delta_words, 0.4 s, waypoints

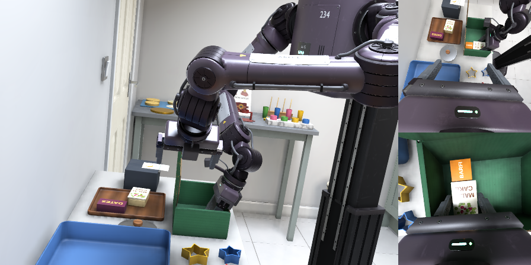R 87 518 1112, -42 91 -2, -5 0 100, 63. L 6 289 913, -5 74 67, 100 1 7, 110. Base. Camera 547, 3 23 97, 99 -12 0

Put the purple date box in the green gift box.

R right 6 up 87 away 12 ccw 2 L right 0 tipaway 0 B500500500
